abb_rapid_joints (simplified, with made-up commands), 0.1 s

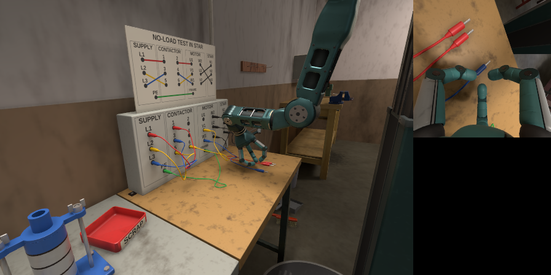R joints 5 6 85 -35 -96 -137, 317 -91 38, -53 -1 -85, -43 86 26, 24, tips 0 -20 137, 18 10 137, -18 10 137. Torso joints 743. Base. Camera 47 667 381, 56 -79 -27, -82 -57 -4
MoveAbsJ [4.8,5.7,85.4,-35.1,-95.7,-137.3], v10, fine, tool0;
g_MoveTo 24.3;
Set_thumb [0.0,-20.3,136.8];
Set_index [17.9,10.4,136.9];
Set_middle [-17.6,10.1,136.9];
Set_torso [742.9];
Set_base [0.0,0.0,0.0];

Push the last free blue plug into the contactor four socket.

MoveAbsJ [4.5,3.0,85.4,-35.1,-92.7,-136.8], v150, fine, tool0;
g_MoveTo 24.4;
Set_thumb [0.0,-20.5,136.9];
Set_index [18.4,10.6,137.1];
Set_middle [-17.7,10.2,136.9];
